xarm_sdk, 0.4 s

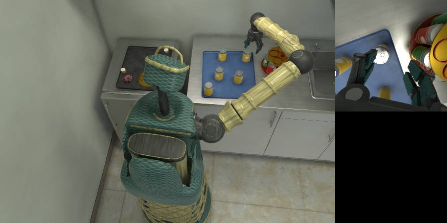R 802 -403 149, 4 -3 -100, -49 -87 1, 72. Base. Camera -691 -262 1602, 52 18 -83, 21 -98 -8
arm.set_servo_cartesian([802.3, -403.3, 148.9, 179.5, -3.2, -29.2])
arm.set_gripper_position(544)
base.move(0.0, 0.0, 0.0)

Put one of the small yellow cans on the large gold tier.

arm.set_servo_cartesian([817.9, -374.5, 133.3, 179.8, 0.0, -29.2])
